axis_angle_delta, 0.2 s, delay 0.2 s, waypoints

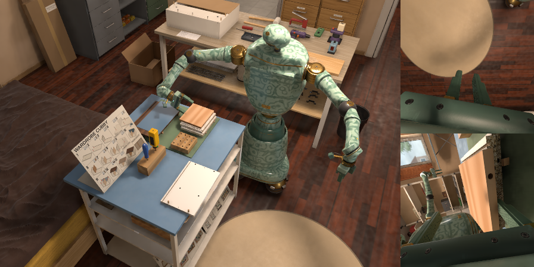R 397 -443 107, 5 94 -32, -1 -32 -95, 110. L 576 544 107, 0 1 -100, -96 29 1, 22. Base. Camera 1967 382 1562, -65 -31 -69, -43 90 0

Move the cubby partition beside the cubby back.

right position: 0.0 0.0 0.2; rotation: 0.99 0.01 0.12 0.3; gripper: 7.0
left position: 0.0 0.1 -0.1
base: 0.0 0.0 0.0
